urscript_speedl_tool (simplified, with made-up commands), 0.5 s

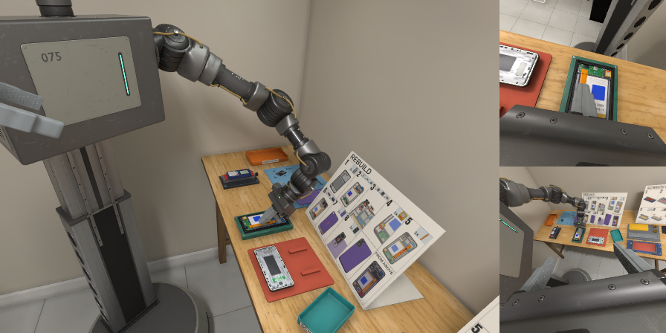R -276 130 353, 60 57 56, 67 3 -74, 110. L 58 676 768, -67 71 -21, -30 0 95, 0. Base. Camera 719, 1 51 86, 100 -2 0

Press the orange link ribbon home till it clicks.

right: speedl(in_tool([0.000, 0.000, 0.000, 0.00, 0.00, 0.00]), a=5)
right: rq_move(0)
left: speedl(in_tool([0.004, 0.000, -0.006, 0.00, 0.00, 0.00]), a=5)
left: rq_move(255)
set_base([0.000, 0.000, 0.000])
